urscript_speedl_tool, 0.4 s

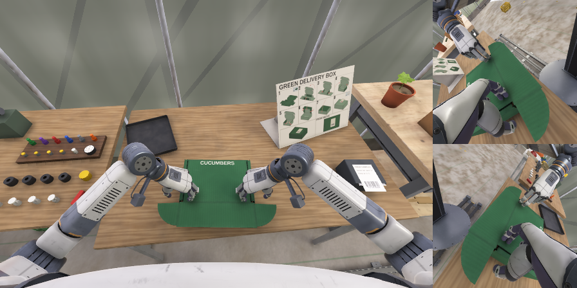R 133 614 243, 14 99 -1, -99 14 1, 56, tips 15 11 124, 24 82 125, 7 82 125, -10 41 66, -21 39 59. L -127 615 246, -14 99 -1, -99 -14 1, 55, tips 15 -12 124, 23 -81 126, 6 -82 125, -10 -40 66, -21 -39 59. Base. Head 0 53. Camera 1523, 0 79 61, 100 0 0

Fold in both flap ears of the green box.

speedl(in_tool([0.053, 0.000, -0.001, 0.00, -0.03, 0.00]), a=5) # right
rq_move(105) # right
set_thumb([0.000, 0.000, 0.000]) # right
set_index([0.000, 0.000, 0.000]) # right
set_middle([0.000, 0.000, 0.000]) # right
set_ring([0.000, 0.000, 0.000]) # right
set_little([0.000, 0.000, 0.000]) # right
speedl(in_tool([0.052, -0.002, -0.002, 0.00, -0.03, -0.01]), a=5) # left
rq_move(107) # left
set_thumb([0.000, 0.000, 0.000]) # left
set_index([0.002, -0.003, 0.000]) # left
set_middle([0.000, 0.000, 0.000]) # left
set_ring([0.000, 0.000, 0.000]) # left
set_little([0.000, 0.000, 0.000]) # left
set_base([0.000, 0.000, 0.000])
set_head([0.00, 0.00])
